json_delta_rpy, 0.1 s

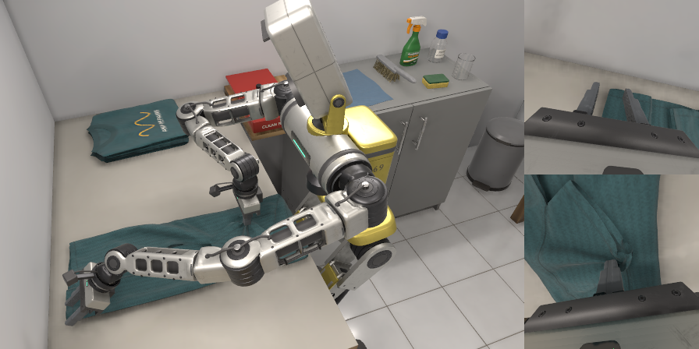R 252 -34 820, 0 0 -100, 0 -100 0, 0. L 743 102 826, 74 0 -68, 0 -100 0, 43. Base. Camera 472 742 1748, -24 -69 -68, -94 33 -1

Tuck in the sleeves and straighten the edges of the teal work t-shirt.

{"right": {"position": {"x": -0.5, "y": -6.7, "z": -0.9}}, "left": {"position": {"x": 0.6, "y": -0.2, "z": -7.3}, "rotation": {"roll": 0.0, "pitch": -0.1, "yaw": 0.0}}}
